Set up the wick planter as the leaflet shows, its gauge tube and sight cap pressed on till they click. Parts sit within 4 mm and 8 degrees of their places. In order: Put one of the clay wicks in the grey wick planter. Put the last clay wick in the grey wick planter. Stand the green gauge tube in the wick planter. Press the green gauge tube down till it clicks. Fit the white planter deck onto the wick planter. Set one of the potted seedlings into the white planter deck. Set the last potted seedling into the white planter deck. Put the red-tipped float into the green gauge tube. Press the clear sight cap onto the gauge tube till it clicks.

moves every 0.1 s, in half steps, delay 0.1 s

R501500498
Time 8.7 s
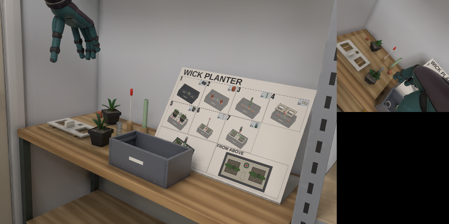C515 R438526465500600500539500592096t515488623i521606624m504606625r487607622l472604602e398430369

B505502500
B517507500
B532513500
B544517500
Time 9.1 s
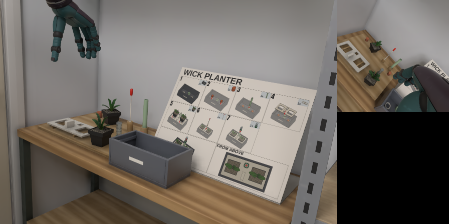C515 R438526470500600500539500592096t515488623i521606624m504606625r487607622l472604602e398430375

B548519500
B545518500
B534514500
B518507500
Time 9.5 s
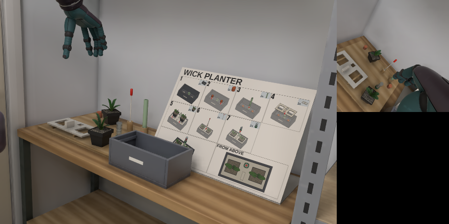C515 R439527492500600499539501592096t515488623i521606624m504606625r487607622l472604602e398430395

hold
hold
hold
hold
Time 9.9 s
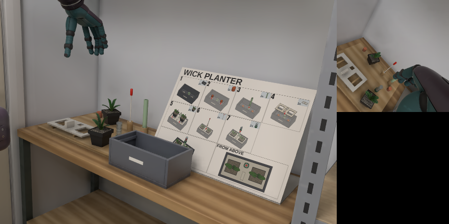C515 R439526491500600500539500592096t515488623i521606624m504606625r487607622l472604602e398430395

hold
hold
hold
hold
Rm500497500
